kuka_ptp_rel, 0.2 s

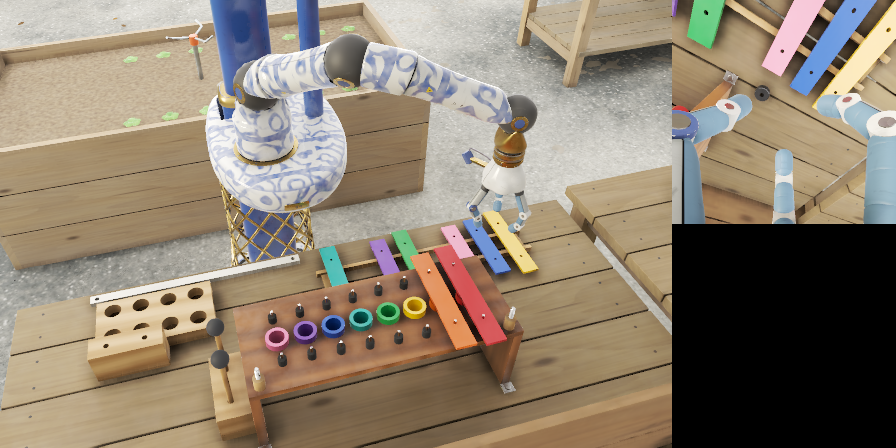R joints -25 57 45 70 -42 69 -19, 452 429 179, 3 -2 -100, 0 100 -2, 64, tips 0 -40 147, 35 20 146, -34 20 146. Torso joints 540. Base. Camera 1298 -126 1040, -72 17 -67, 26 97 -3

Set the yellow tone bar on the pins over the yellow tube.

PTP_REL {A1 -5.17, A2 3.95, A3 -1.61, A4 -2.10, A5 -0.82, A6 -2.14, A7 3.50}
GRIP(63.5)
